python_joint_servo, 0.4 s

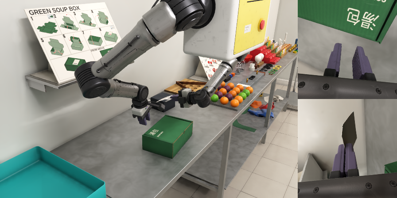R joints 23 45 -96 96 -65 -71 36, 381 -230 163, 98 7 -21, -21 -1 -98, 0. L joints 48 27 -103 97 44 -49 95, 361 38 137, 6 -31 -95, -18 93 -32, 24. Torso joints 687. Base. Camera -441 942 763, 60 -70 -39, -76 -65 0
right.servo_j([0.407, 0.781, -1.667, 1.682, -1.128, -1.233, 0.620])
right.gripper.move(0.000)
left.servo_j([0.842, 0.475, -1.792, 1.688, 0.773, -0.852, 1.654])
left.gripper.move(0.024)
torso.move(0.687)
base.move(0.000, 0.000, 0.000)

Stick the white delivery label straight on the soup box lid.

right.servo_j([0.322, 0.652, -1.727, 1.732, -1.180, -1.362, 0.484])
right.gripper.move(0.001)
left.servo_j([0.858, 0.419, -1.820, 1.745, 0.756, -1.071, 1.753])
